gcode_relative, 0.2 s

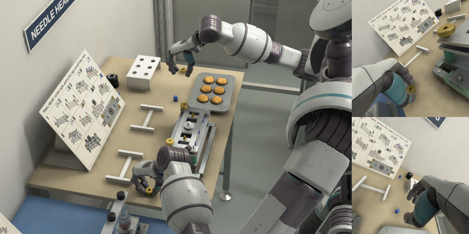R 649 -408 169, 1 -1 -100, 99 -15 1, 39, tips 21 28 153, 33 87 155, 9 88 155. L 580 120 20, 0 0 -100, -99 16 0, 20, tips 22 -38 152, 33 -79 154, 9 -77 154. Base. Camera 41 1201 1349, 28 -72 -64, -94 -35 -3

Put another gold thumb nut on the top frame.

T2 G91 G1 X0.0 Y0.0 Z18.5 A0.0 B0.0 C0.0 S4.6
